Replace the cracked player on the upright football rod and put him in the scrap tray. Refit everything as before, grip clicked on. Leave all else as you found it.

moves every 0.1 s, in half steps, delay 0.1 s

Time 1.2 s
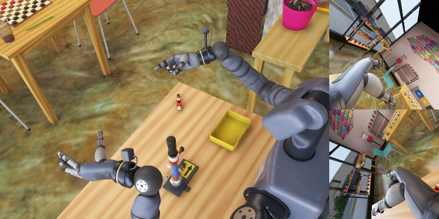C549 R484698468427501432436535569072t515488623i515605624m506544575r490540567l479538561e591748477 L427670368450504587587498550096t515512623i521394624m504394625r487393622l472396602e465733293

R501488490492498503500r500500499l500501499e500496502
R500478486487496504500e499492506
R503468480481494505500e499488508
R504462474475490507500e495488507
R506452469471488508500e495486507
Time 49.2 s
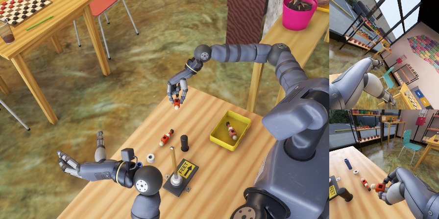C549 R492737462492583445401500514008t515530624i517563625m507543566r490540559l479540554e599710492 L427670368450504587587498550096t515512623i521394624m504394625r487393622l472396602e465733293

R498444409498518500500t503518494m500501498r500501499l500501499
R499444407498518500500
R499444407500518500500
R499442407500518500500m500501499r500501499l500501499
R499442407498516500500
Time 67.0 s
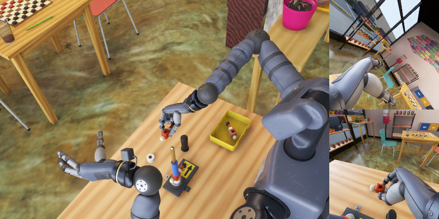C549 R481731420466583455420500560009t515528624i517561625m506544565r490541557l479540552e572687486 L427670368450504587587498550096t515512623i521394624m504394625r487393622l472396602e465733293

R515420433t503519494m500501499r499501499l500501499
R515420433500498500500e470440466
R515418433e473434460
R515418433e476436456
R515420433e478440455
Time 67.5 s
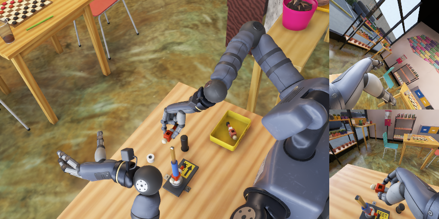C549 R486707400466583455420500559009t516529624i517561625m506545563r490542556l478542551e563668475 L427670368450504587587498550096t515512623i521394624m504394625r487393622l472396602e465733293

R515428437500498500500
R510468453
R506508475
R503518492
hold
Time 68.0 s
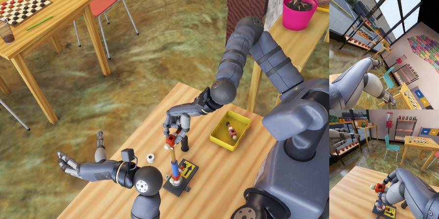C549 R488698388467583455419500559009t516529624i517561625m506545563r490542556l478542551e558661468 L427670368450504587587498550096t515512623i521394624m504394625r487393622l472396602e465733293

R500500500
hold
hold
R500504500501502496500
R500510500503506494500
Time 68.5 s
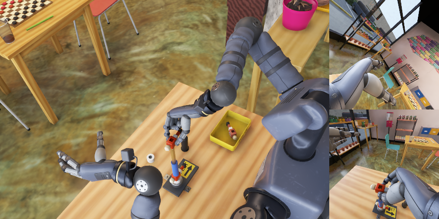C549 R488698388467583455419500559009t516529624i517561625m506545563r490542556l478542551e558661468 L427670368450504587587498550096t515512623i521394624m504394625r487393622l472396602e465733293

R498514500503506496500
R498516500500504498500
R500518500500502498500
R502518500t504519494r500501500
R502512498
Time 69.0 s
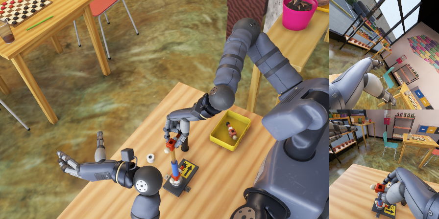C549 R488703388468585457421502562009t516529624i517561625m506545563r490542556l478542551e556661467 L427670368450504587587498550096t515512623i521394624m504394625r487393622l472396602e465733293

hold
R500500500
hold
R500504500
R500522500
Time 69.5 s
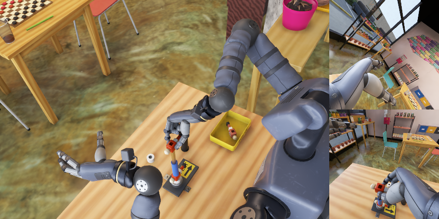C549 R488704388468585457421502562009t518529624i517561625m506545563r490543556l478542551e555662467 L427670368450504587587498550096t515512623i521394624m504394625r487393622l472396602e465733293

R500544500e490514501
R500564500e484522502
R500576500t502518494e480532501
R500570500
R500554500
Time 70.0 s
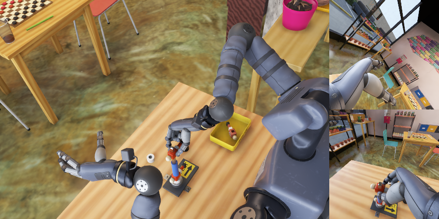C549 R488719388468585457421502562009t517529624i517561625m506545563r490543556l478542551e551669468 L427670368450504587587498550096t515512623i521394624m504394625r487393622l472396602e465733293

R500534500
R500522500
hold
hold
hold
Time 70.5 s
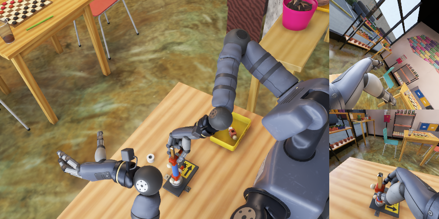C549 R488725388468585457421501562009t517528624i517561625m506545563r490543556l478542551e550672468 L427670368450504587587498550096t515512623i521394624m504394625r487393622l472396602e465733293

Rt500510498i500491498
R500500500t499500500i500499500
Rt500498500i500501500
R500500500t501497500i501502500
Rt500497500i500504500
R502498500t500493500i500510500m500499503r500499502l500499501
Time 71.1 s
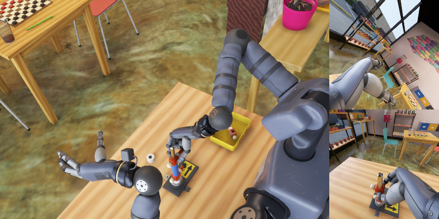C549 R488725388468585457421502562013t517526624i517563626m506545563r490543556l478542551e550672468 L427670368450504587587498550096t515512623i521394624m504394625r487393622l472396602e465733293

R509492511t499486500i499517500m500499507r500498504l501498505
R519488525t498487500i499517500m500498507r500499503l500499504
R530492548m500500506r500499506l501498504e553498542
R535500569m500500505l501499504e573506554
R517520585502498500500i499501500r500499505l501500504e578528561
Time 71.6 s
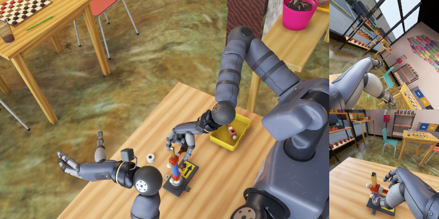C549 R493724396468585457422502562037t516511624i516583626m506543571r490541562l478539556e560672476 L427670368450504587587498550096t515512623i521394624m504394625r487393622l472396602e465733293

R490538587r500500502e566544551
R456552573502498498500r500500502
R430558551502498498500l500500501
R417562533504498499500
R412562526504498501500e456538486
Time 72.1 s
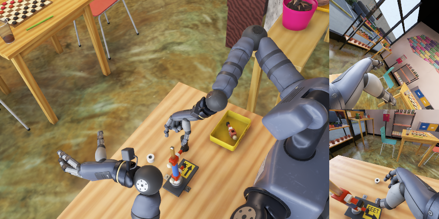C549 R484736414470586458420501560038t515510624i515583626m506543574r490540566l479539559e566684483 L427670368450504587587498550096t515512623i521394624m504394625r487393622l472396602e465733293

R414562523502498500500e454532482
R423562520502498500500e458532482
R446558513
R473548506
R492528501
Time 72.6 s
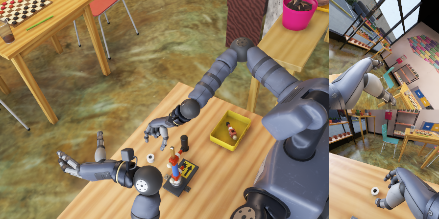C549 R466752420471587459419501558038t515510624i515583626m506543574r490540566l478539560e557693480 L427670368450504587587498550096t515512623i521394624m504394625r487393622l472396602e465733293

hold
R500500498
hold
R498502498t500504500i500497500
R495512491t500505500i500496500
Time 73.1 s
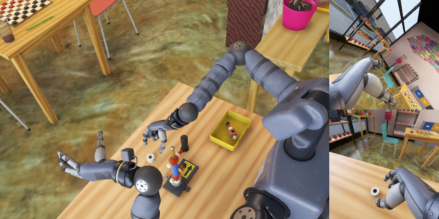C549 R465755420471587459419500559038t515510624i515583626m506543574r490540566l478539560e556695479 L427670368450504587587498550096t515512623i521394624m504394625r487393622l472396602e465733293

R492526485i500496500
R489538480t500504500i500495500
R486542482t500504500i500495500
R488536482i500494500e480522487
R492526487t500504500i500494500e484510488
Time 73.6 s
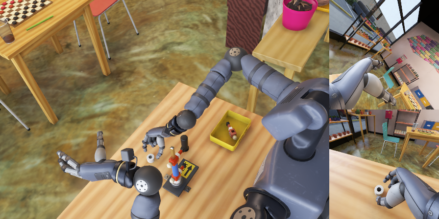C549 R462763416471587459419501559027t515517624i515576626m506543574r490540566l478539560e551701476 L427670368450504587587498550096t515512623i521394624m504394625r487393622l472396602e465733293

R495514491t500504500i500493500e491506493
Rt500504500i500493500
Rt500504500i500493500
Rt500504500i501493500
Rt500504500i501493500
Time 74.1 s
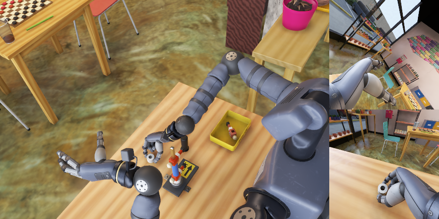C549 R461766414471587459419500559017t515522624i515566626m506543574r490540566l478539560e550702475 L427670368450504587587498550096t515512623i521394624m504394625r487393622l472396602e465733293

Rt500501500i500496499
Rt500508498i501491497m500500499r500500499l501500499
R502496500t501516496i502485494m500500497r500500497l501500497
R502470500t502521494i503482493
R502440498i503483494m500500497r500500497l501500497
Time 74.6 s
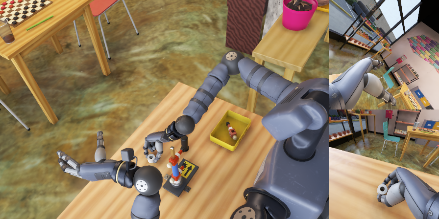C549 R462765414471587459419500559015t515523624i515562625m507544573r490540565l479539559e550702475 L427670368450504587587498550096t515512623i521394624m504394625r487393622l472396602e465733293

R510414489i503482494m500500497r500500497l501500498e506444501
R519402480t501519495m500500497l500500498e508434499
R528396472m500500497r500500497l500500498e509432495
R535400464e511432493
R538400461m500500497r500501497l500501498
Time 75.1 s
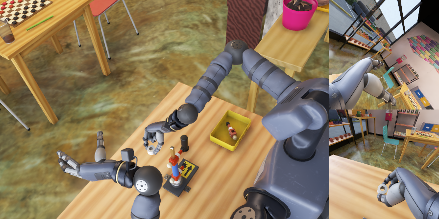C549 R465743411470586459419500559014t516524624i515563625m507544568r490540561l479539555e552688476 L427670368450504587587498550096t515512623i521394624m504394625r487393622l472396602e465733293

R538402459
R538402461m500500497r500501498l500501498
R536402460e513432480
R538400461
R538402459m500501499r500501499l500501499
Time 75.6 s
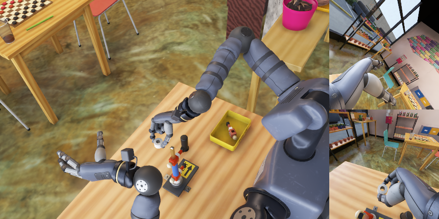C549 R476714399470586459419500559014t516524624i515563625m507544564r490541557l478541552e556667470 L427670368450504587587498550096t515512623i521394624m504394625r487393622l472396602e465733293

R545412454
R547428450
R538470461r499501499
R523510477
R509518491
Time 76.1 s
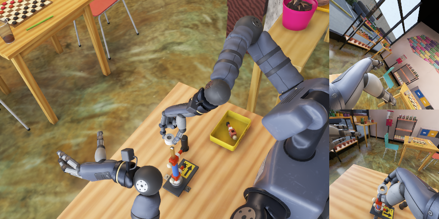C549 R487697387470587460419500559014t516524624i515563625m507545563r490542556l478542551e556658465 L427669368450504587587498550096t515512623i521394624m504394625r487393622l472396602e465733293

hold
hold
hold
R498508500502498498500e500496498
R498516500
